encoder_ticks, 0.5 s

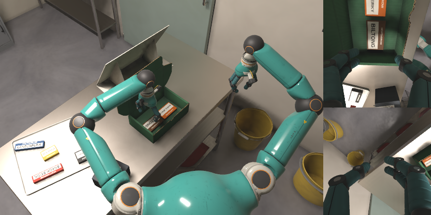R joints 147 83 -83 90 115 -115 -45, 480 -304 256, 1 -3 -100, 3 100 -3, 28, tips 0 -23 146, 12 22 147, -12 22 147. L joints 125 58 -68 97 106 -101 106, 502 101 127, 1 -1 -100, -81 -59 0, 71, tips 0 45 146, 12 -43 147, -12 -43 147. Torso joints 361. Base. Camera -256 178 1158, 60 -11 -79, -18 -98 0
3717,2989,1108,3070,3358,743,1532,28,0,-23,146,12,22,147,-12,22,147,3475,2706,1279,3152,3252,894,3253,71,0,45,146,12,-43,147,-12,-43,147,361,0,0,2048

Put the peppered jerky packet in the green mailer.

3717,2989,1108,3070,3358,743,1532,28,0,-23,146,12,22,147,-12,23,147,3407,2971,1367,3390,3337,881,3149,80,0,49,146,12,-48,147,-12,-48,147,361,0,0,2048
